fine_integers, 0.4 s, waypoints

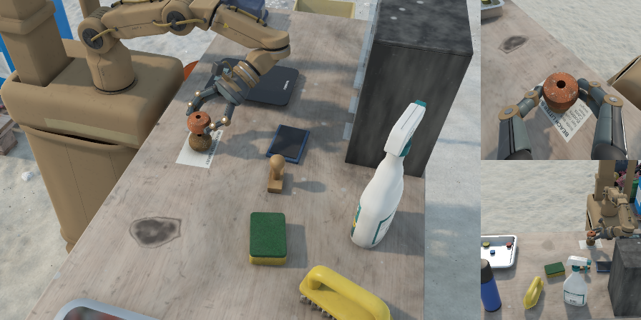R 364 -155 72, -54 -65 -53, -80 60 9, 45, tips 0 -31 122, 10 29 123, -10 29 123. Camera 659 -828 683, -21 68 -71, 96 29 0
36429,-15496,7219,10179,-19110,4472,4537,0,-3076,12199,967,2893,12286,-967,2911,12308

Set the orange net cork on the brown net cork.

36341,-15669,5353,10180,-19111,4474,3061,0,-2725,12191,967,2651,12229,-967,2557,12236
